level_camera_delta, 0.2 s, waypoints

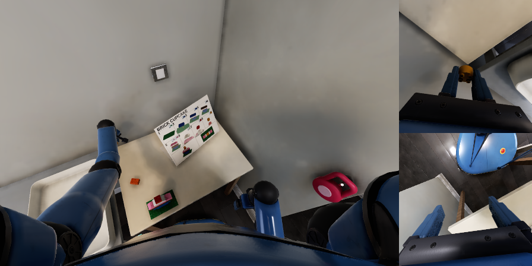R 213 735 126, 0 100 0, -100 0 -6, 94. L -535 812 502, -30 94 17, -47 0 -88, 30. Base. Camera 941, 0 82 58, 100 0 0

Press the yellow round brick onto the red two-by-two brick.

R500500500 L525497474500505500470 B500500500
